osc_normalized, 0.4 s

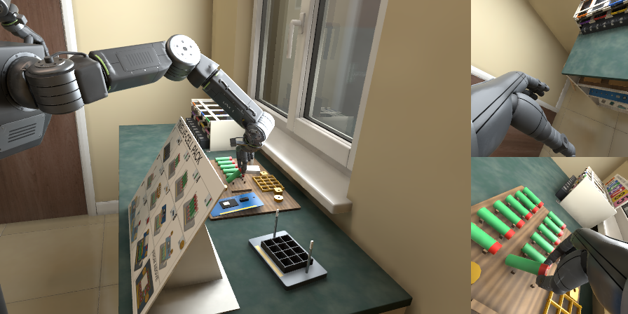R 485 -513 56, 0 0 -100, 83 55 0, 8, tips 12 23 104, 13 50 105, 5 36 59, -8 35 52, -18 34 47. L 446 228 348, 0 0 -100, -100 0 0, 81, tips 13 10 103, 18 -89 104, 3 -90 105, -11 -90 102, -24 -88 86. Base. Camera -478 -746 500, 90 24 -38, 28 -96 6

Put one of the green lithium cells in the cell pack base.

[-0.051, 0.074, 0.119, 0.000, 0.000, 0.000, 1.00, 0.000, 0.000, 0.000, 0.000, 0.000, 0.000, 0.000, 0.000, 0.000, 0.000, 0.000, 0.000, 0.000, 0.000, 0.000, 0.000, 0.000, 0.000, 0.000, 0.000, 0.000, -1.00, 0.000, 0.000, 0.000, 0.000, 0.000, 0.000, 0.000, 0.000, 0.000, 0.000, 0.000, 0.000, 0.000, 0.000, 0.000, 0.000, 0.000, 0.000]
